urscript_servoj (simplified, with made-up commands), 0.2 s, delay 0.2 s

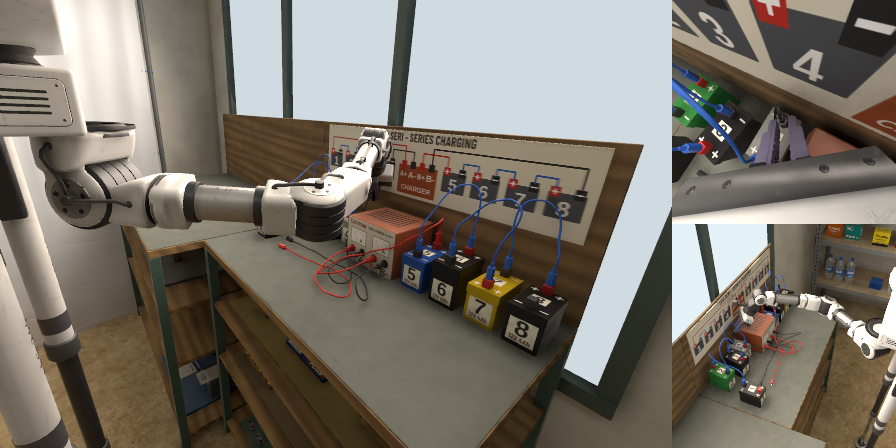R joints 43 85 -74 81 85 -67 -4, 932 52 170, 47 41 -79, 65 -76 0, 13. Torso joints 654. Base. Camera 236 -636 410, 59 74 -33, 79 -61 4
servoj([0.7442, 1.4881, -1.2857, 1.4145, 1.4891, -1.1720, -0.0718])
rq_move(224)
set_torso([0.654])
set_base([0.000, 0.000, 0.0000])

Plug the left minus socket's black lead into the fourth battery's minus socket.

servoj([0.6971, 1.4690, -1.2943, 1.3778, 1.4645, -1.1458, -0.0764])
rq_move(255)
set_base([0.000, 0.000, 0.0003])
